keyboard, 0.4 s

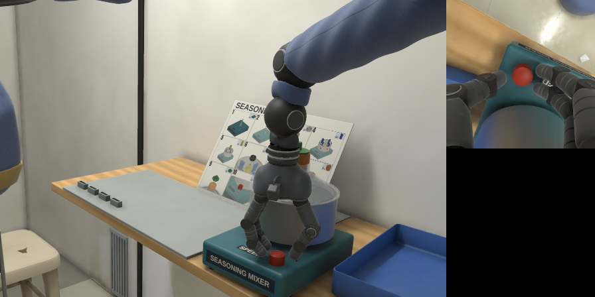R 130 425 888, 4 100 2, -92 3 38, 41, tips 0 -32 176, 15 31 177, -15 31 177. Base. Camera 523, 1 25 97, 100 -5 0

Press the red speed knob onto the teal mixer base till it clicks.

> a1 r28 s3 z4 thumb 0 -1 1 index 0 1 1 middle 0 1 1
